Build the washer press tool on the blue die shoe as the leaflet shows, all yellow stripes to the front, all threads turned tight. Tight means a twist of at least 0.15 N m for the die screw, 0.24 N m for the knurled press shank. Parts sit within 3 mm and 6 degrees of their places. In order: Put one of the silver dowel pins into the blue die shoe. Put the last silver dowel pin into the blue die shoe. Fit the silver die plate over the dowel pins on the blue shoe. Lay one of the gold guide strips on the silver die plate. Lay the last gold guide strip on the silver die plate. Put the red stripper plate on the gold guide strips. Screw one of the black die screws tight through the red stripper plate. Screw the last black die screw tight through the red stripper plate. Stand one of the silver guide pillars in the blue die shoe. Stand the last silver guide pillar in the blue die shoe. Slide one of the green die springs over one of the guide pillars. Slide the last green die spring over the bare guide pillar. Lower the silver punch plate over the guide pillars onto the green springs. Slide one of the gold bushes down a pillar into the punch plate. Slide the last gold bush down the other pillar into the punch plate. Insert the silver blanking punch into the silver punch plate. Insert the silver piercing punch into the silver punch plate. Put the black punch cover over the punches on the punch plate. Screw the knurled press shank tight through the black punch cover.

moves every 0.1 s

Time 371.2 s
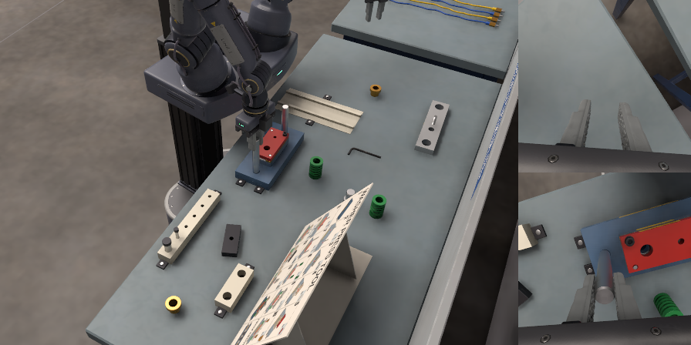C547 R495764513500600500563500577020e459638525 L597757661500600500594500535031e545640668

R499509500
R499512500
R499511501
R498507501
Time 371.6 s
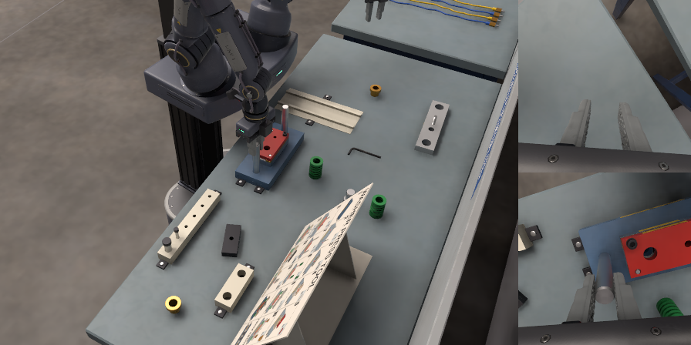C547 R495770513500600500563500577020e464640523 L597757661500600500594500535031e545640668

R498503500
R499500500
hold
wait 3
R499500501
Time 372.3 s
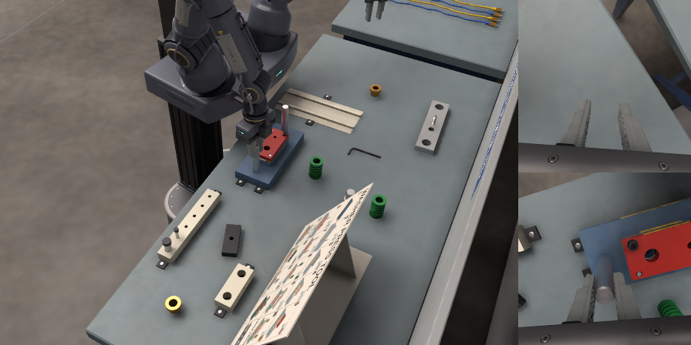C547 R495771513500600500563500577020e465640522 L597757661500600500594500535031e545640668

hold
hold
R499501501500500499511
hold
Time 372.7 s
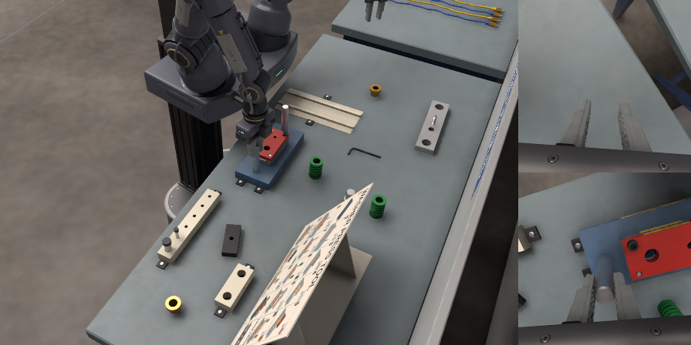C547 R495771513500600500563500577020e466640522 L597757661500600500594500535031e545640668

hold
hold
R500498500
R499491500
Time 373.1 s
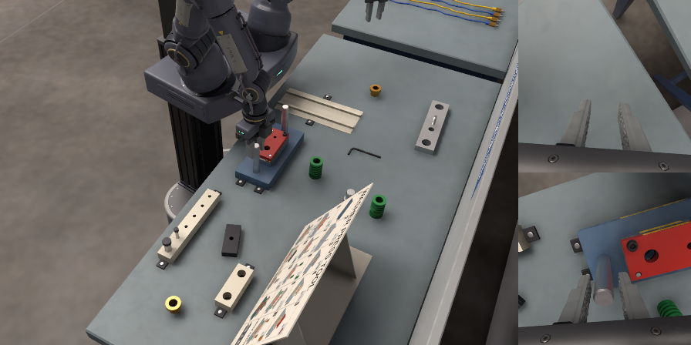C547 R495771513500600500563500577031e466640522 L597757661500600500594500535031e545640668

R499483500
R499475500
R500470500
R506476501
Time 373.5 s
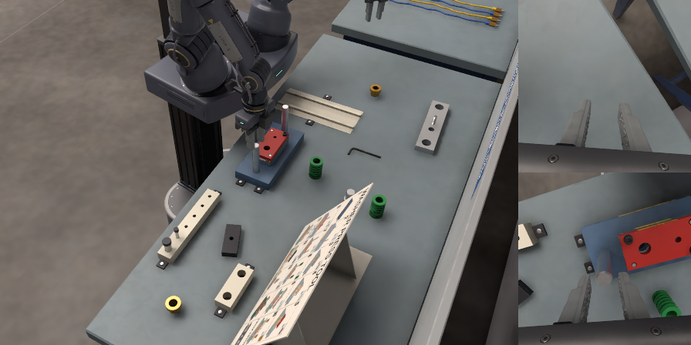C547 R495761513501600500563500577031e455636528 L597757661500600500594500535031e545640668

R514486502500500500524
R526500502
R537511503500501501500
R544518503
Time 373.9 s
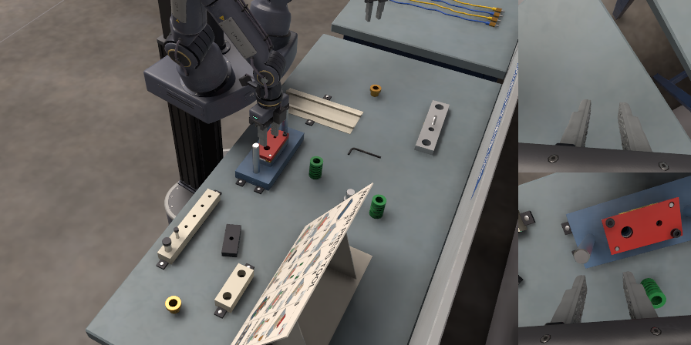C547 R507760514500600500564500577048e463638527 L597757661500600500594500535031e545640668

R544520503
R544521503500500499500
R544521503
R540520503500501499500
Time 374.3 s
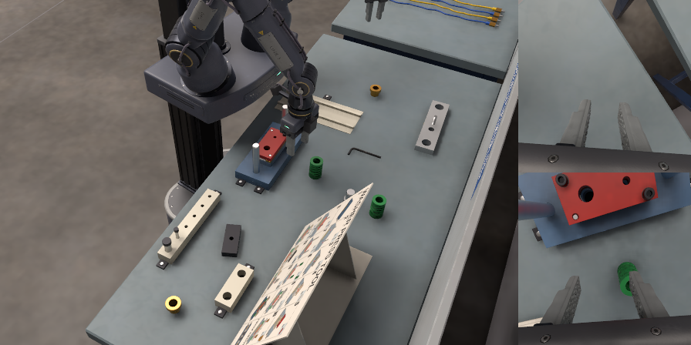C547 R527769515499600500564500577055e483646523 L597757661500600500594500535031e545640668

R534517503
R524511502
R515507502
R505503501
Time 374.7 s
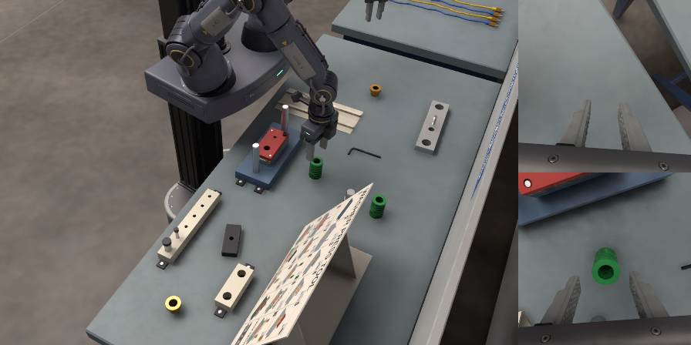C547 R538775516500600500565500576055e494652523 L597757661500600500594500535031e545640668

R500501500
hold
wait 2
R499499500
R499498500
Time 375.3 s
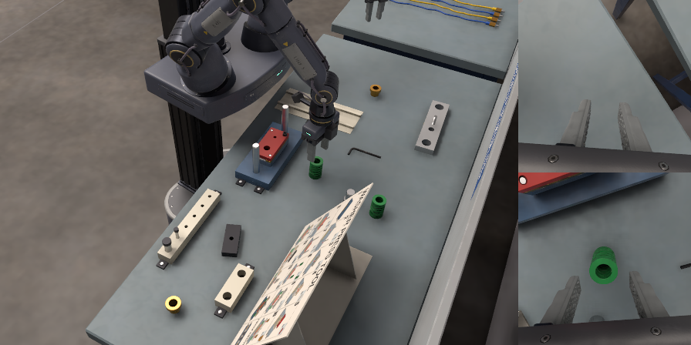C547 R539775516500600500565500576055e494652523 L597757661500600500594500535031e545640668

R499498499
hold
hold
hold
R498509500
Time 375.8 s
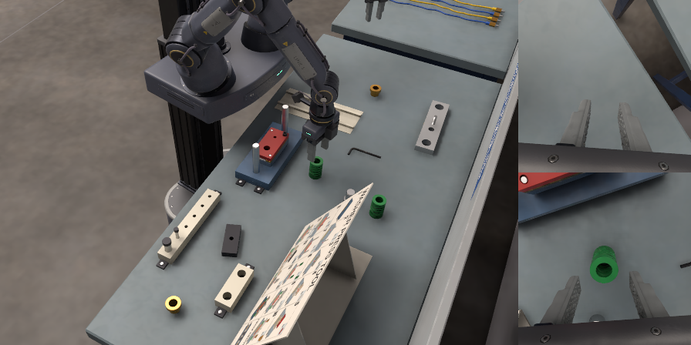C547 R539775516500600500565500576055e494652523 L597757661500600500594500535031e545640668

R498518500
R498520500
R499518500
R499514500
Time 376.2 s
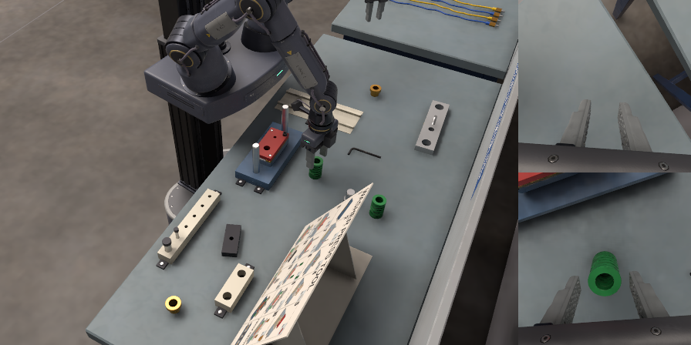C547 R539783516500600500565500576055e499657522 L597757661500600500594500535031e545640668

R499509500500500500460
R499505500500500500460
R499502500500500500460
R499500500500500500460
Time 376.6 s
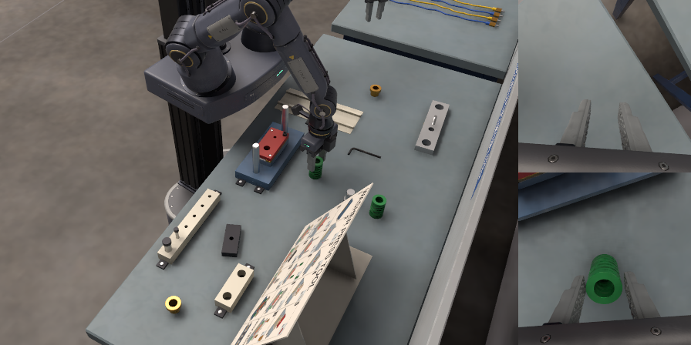C547 R539786516500600500565500576038e501659521 L597757661500600500594500535031e545640668

R499500500500500499463
hold
hold
hold
hold
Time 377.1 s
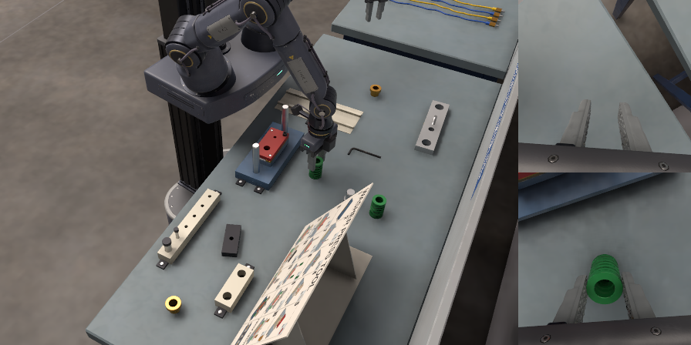C547 R539786516500600500565500576038e501659521 L597757661500600500594500535031e545640668

R498491501500500500500
R497481504
R492471513
R485465523
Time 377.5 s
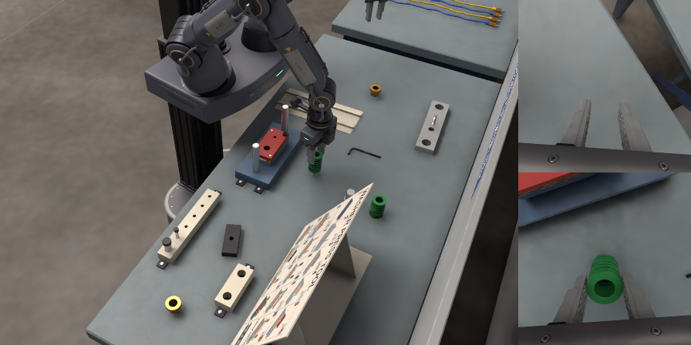C547 R537779518500600500565500576038e496653524 L597757661500600500594500535031e545640668

R482462529
R481463531
R481463532
R481463532
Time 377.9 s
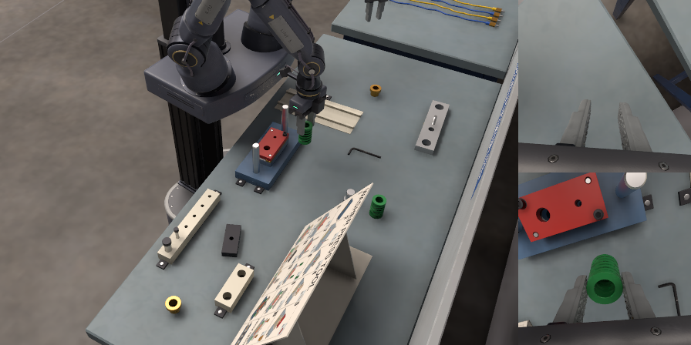C547 R530763532500600500565500576038e483641533 L597757661500600500594500535031e545640668

R481463532
R480465532
R480475531
R481485530
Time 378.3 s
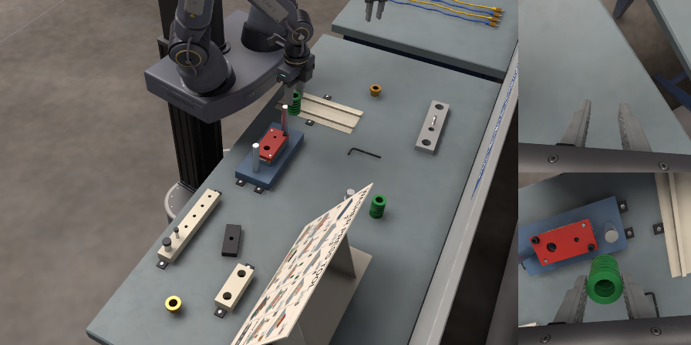C547 R521749546500600500565500576038e467633540 L597757661500600500594500535031e545640668

R486494523
R491498515
R495499508
R498499502
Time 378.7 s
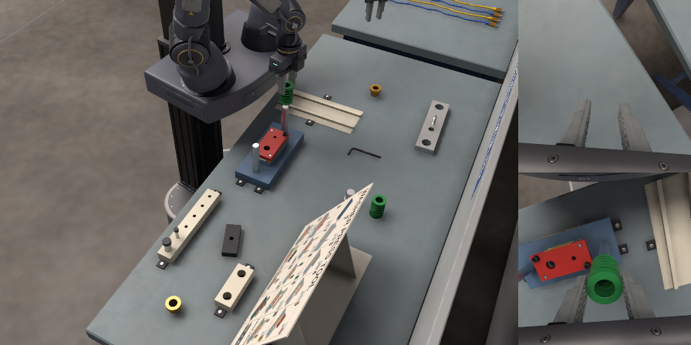C547 R517747553500600500565500576038e464632542 L597757661500600500594500535031e545640668

hold
hold
hold
R498506500
R498512500
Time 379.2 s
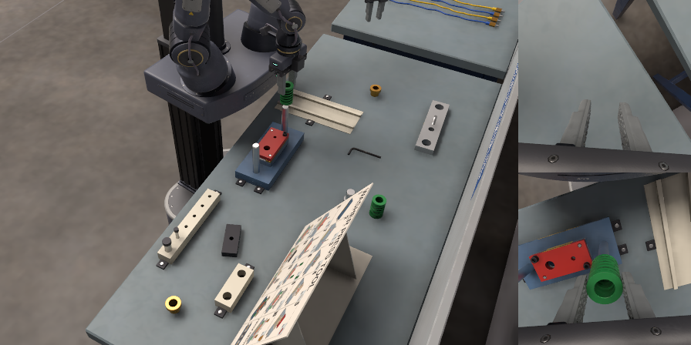C547 R517748553500600500565500576038e465632542 L597757661500600500594500535031e545640668

R498512499
R499507499
R499505500
R498508500
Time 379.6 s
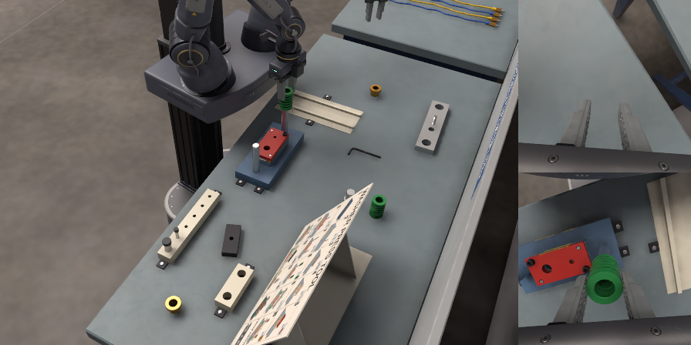C547 R517753553500600500565500576038e469633542 L597757661500600500594500535031e545640668

R498522500
R499537500
R499545500
R499543500
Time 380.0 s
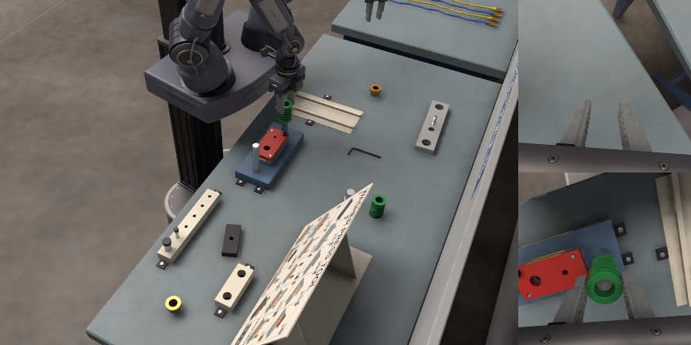C547 R517767553500600500565500576038e485638544 L597757661500600500594500535031e545640668

R498534500
R498524500
R499512500
hold
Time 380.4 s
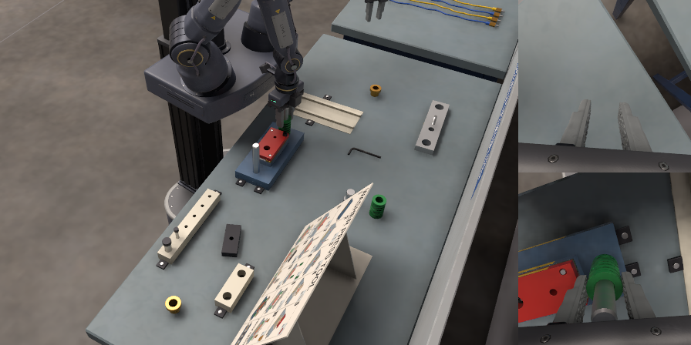C547 R517779553500600500565500576038e497645547 L597757661500600500594500535031e545640668

hold
hold
R499500500500500500511
hold
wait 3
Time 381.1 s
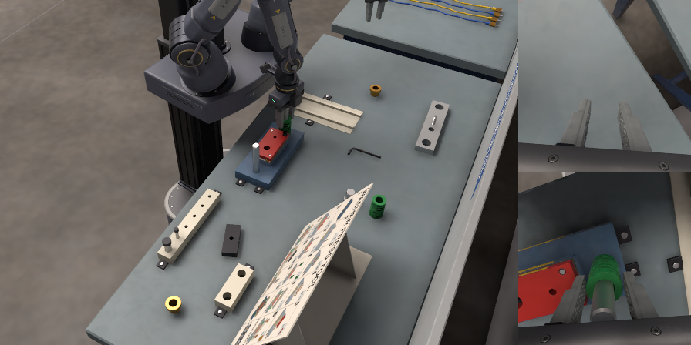C547 R517779553500600500565500576048e498645547 L597757661500600500594500535031e545640668

hold
R498497500
R498492500
R498486500
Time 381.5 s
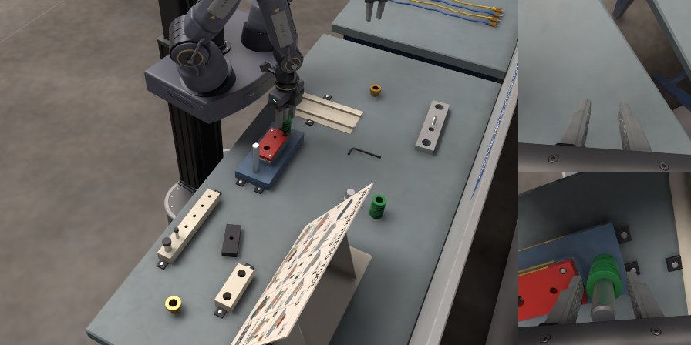C547 R517777553500600500565500576049e496644547 L597757661500600500594500535031e545640668

R499480499
R501478497
R505481492e480493486
R512488484500500500506
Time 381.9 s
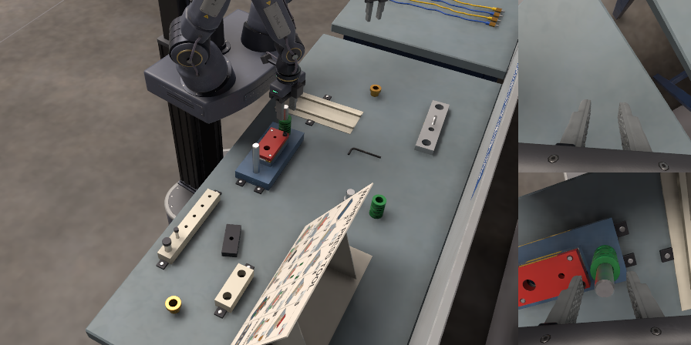C547 R518769552500600500565500576049e487639543 L597757661500600500594500535031e545640668

R522496472
R529502464
R531504460
R531504460
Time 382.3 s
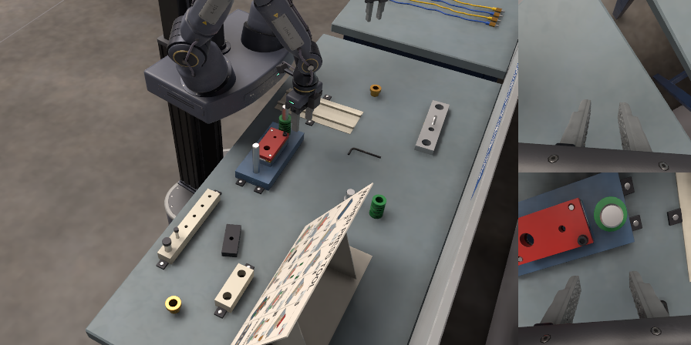C547 R529769540499600500565500576055e489644533 L597757661500600500594500535031e545640668

R531504461
R532504461
R531503461
R532503460
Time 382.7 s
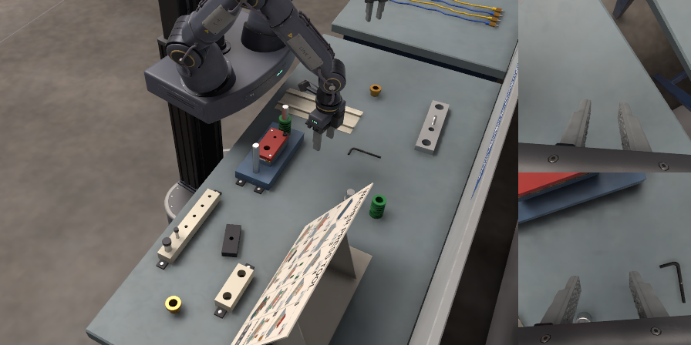C547 R545771520499600500565500576055e495652525 L597757661500600500594500535031e545640668

R532504460
R532504460
R532504460
R532504461
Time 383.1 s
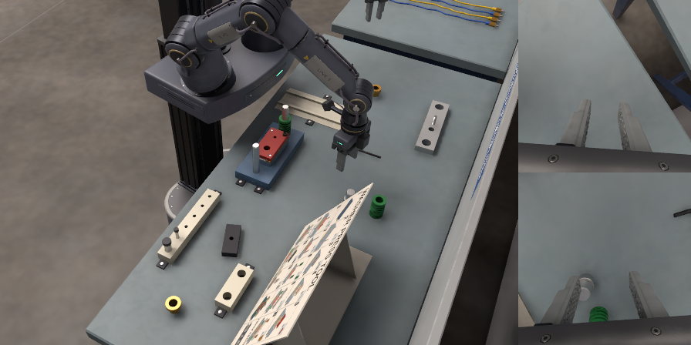C547 R557772504499600500565500576055e502663517 L597757661500600500594500535031e545640668

R531504461
R531503461
R529503464
R525502469
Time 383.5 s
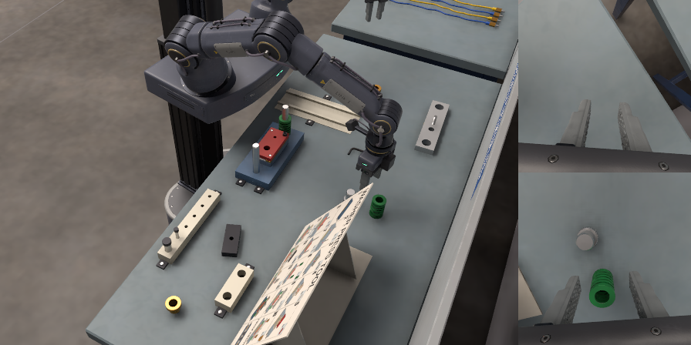C547 R573775485499600500565500576055e509679512 L597757661500600500594500535031e545640668

R517501479
R508500488
R503499495
hold
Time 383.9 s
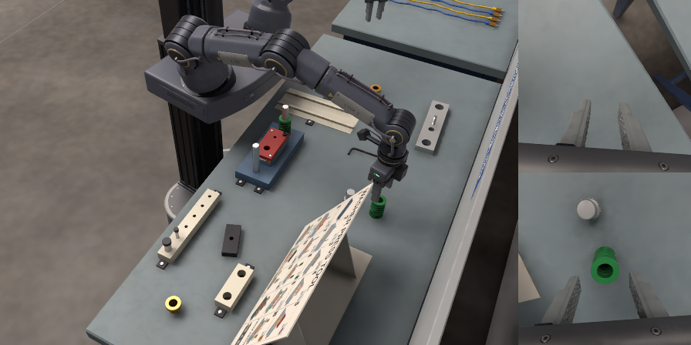C547 R578775479499600500565500576055e512687511 L597757661500600500594500535031e545640668

hold
R499509500
R498518501
R498521501
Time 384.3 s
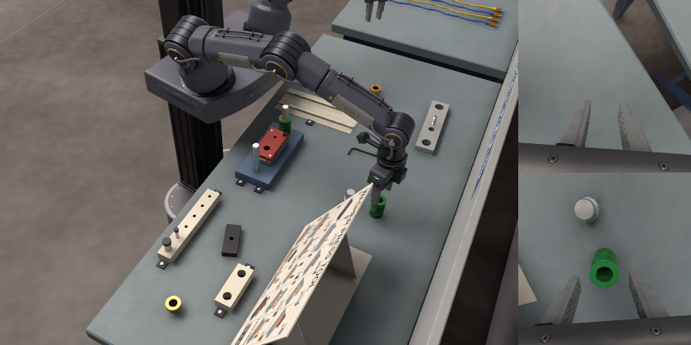C547 R578779479499600500565500576055e513690511 L597757661500600500594500535031e545640668

R499517500
R499514500
R499509499500500499460
R498505500500500499460
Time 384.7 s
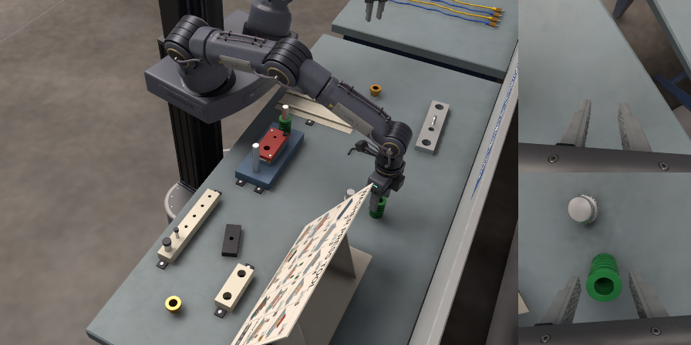C547 R578786479500600500565500576055e514693511 L597757661500600500594500535031e545640668

R498502500500500500460
R499499500500500500460
R499499500500500500462
hold
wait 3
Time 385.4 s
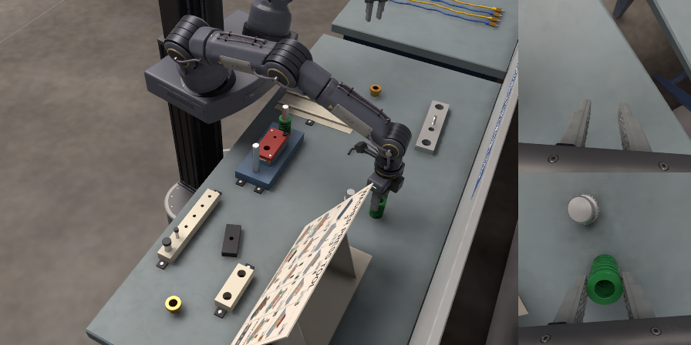C547 R578786479500600500565500576037e514694511 L597757661500600500594500535031e545640668

R498490501 L502501492500502500500
R495479502 L506503483500504500540
R485467506 L511506471500507500540
R473460510 L515508460500510500540
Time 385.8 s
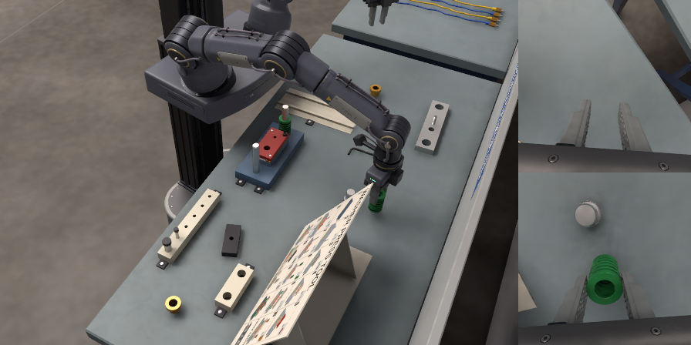C547 R575778480500600500565500576037e511685511 L600759653500600500596500529031e550641667

R464463514e469450499 L517509455500511500540
R457471517 L518510453500511499540
R453479518 L518510454500511499536
R450482519 L518509454500511500500
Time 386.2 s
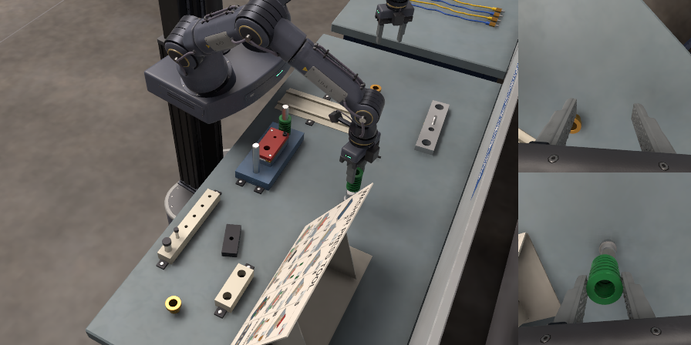C547 R558766487500600500565500576037e496664512 L608763633500600501599500513069e562648662

R450483520 L518509454500511500500
R450483520 L517510454499511499500
R450483520 L518510454499511499500
R450483519 L518509454500511500500
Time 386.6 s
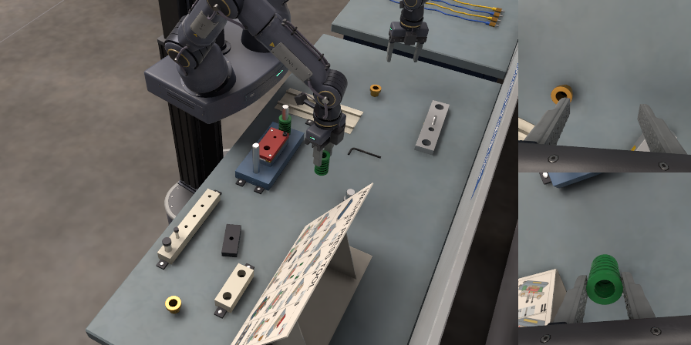C547 R536758496500600500565500576037e480649517 L616768613500600500600500496076e574656652

R449483519 L518509453500512500500
R449484519 L518510454500511499500
R449483520 L519510453499511499500
R451484519 L518509455499511499500
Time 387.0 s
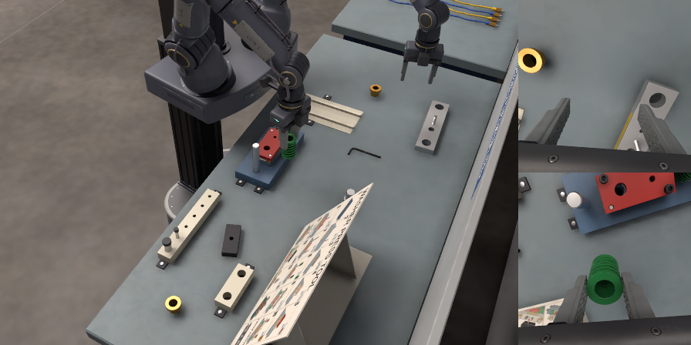C547 R515751505500600500565500576037e461638524 L625772592500600500598500479076e583667639

R454487518 L518510455500511500500
R458491516 L518510454500511500500
R469495512 L516509459500510499500
R480498508 L514509464499509499500
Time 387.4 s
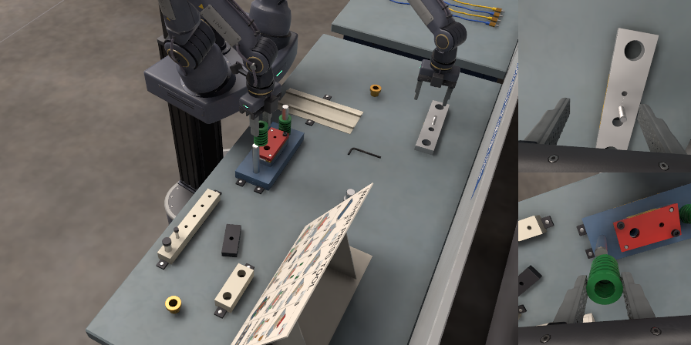C547 R497748512500600500565500576037e444634532 L632777572499600501593501463076e589681625

R490499504 L510509475499506499500
L506509487500503499500
hold
L500501500
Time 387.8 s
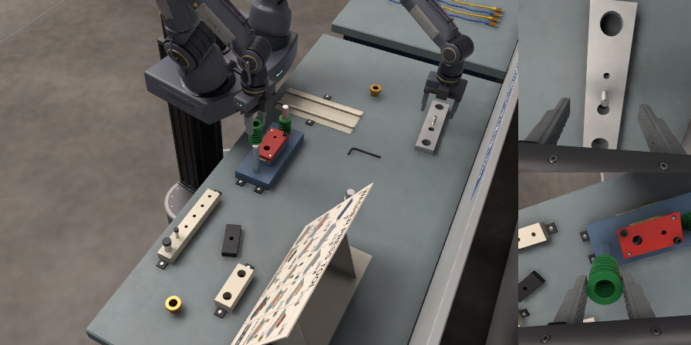C547 R495748513500600500565500576037e442634533 L636781565500600501590500457076e589688618

hold
L499499501
hold
hold
hold
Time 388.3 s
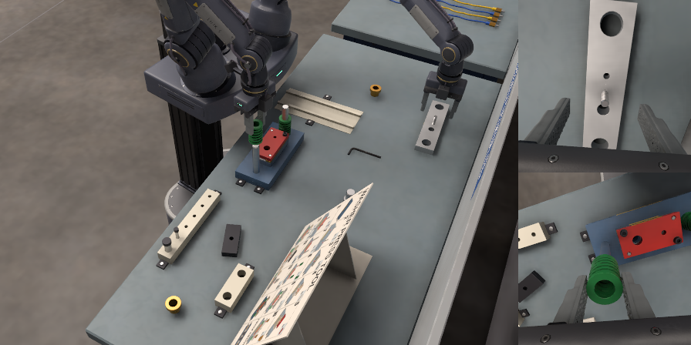C547 R495748513500600500565500576037e443634533 L636781565500600500591500458076e589687618

L500499502
hold
hold
hold
